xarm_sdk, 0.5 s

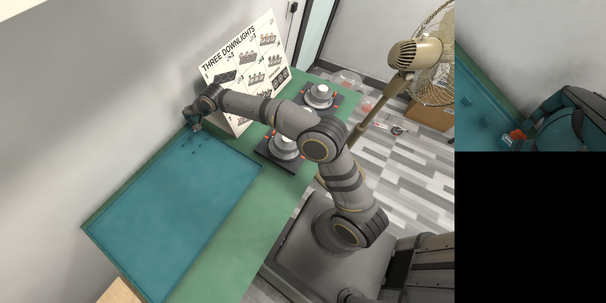R 659 -13 62, 0 0 -100, 100 3 0, 8, tips 13 25 105, 13 54 105, 5 36 62. Base. Camera 238 287 688, 34 -38 -86, -80 -60 -5
arm.set_servo_cartesian([658.7, -12.8, 61.7, 179.8, 0.1, 91.7])
arm.set_gripper_position(84)
arm.move_thumb(12.9, 24.8, 104.7)
arm.move_index(13.0, 54.3, 105.4)
arm.move_middle(5.1, 36.5, 62.3)
base.move(0.0, 0.0, 0.0)

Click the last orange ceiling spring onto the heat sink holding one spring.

arm.set_servo_cartesian([659.4, -12.5, 58.6, 180.1, 0.0, 92.1])
arm.set_gripper_position(0)
arm.move_thumb(12.9, 30.8, 104.7)
arm.move_index(13.0, 50.3, 105.4)
arm.move_middle(5.1, 36.5, 62.0)
base.move(0.0, -0.2, 0.0)
